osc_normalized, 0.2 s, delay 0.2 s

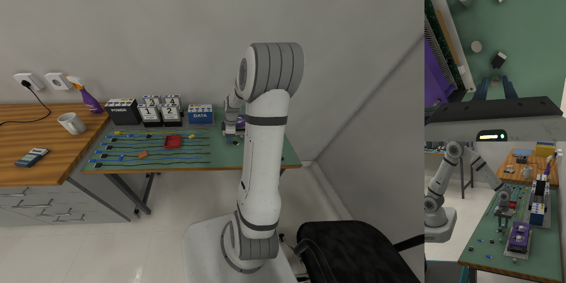R 522 -93 22, 0 0 -100, -95 30 -1, 32. Camera 2 131 590, 67 -17 -72, -24 -97 0

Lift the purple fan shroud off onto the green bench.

[0.003, -0.004, 0.134, 0.000, 0.001, -0.172, 0.42]
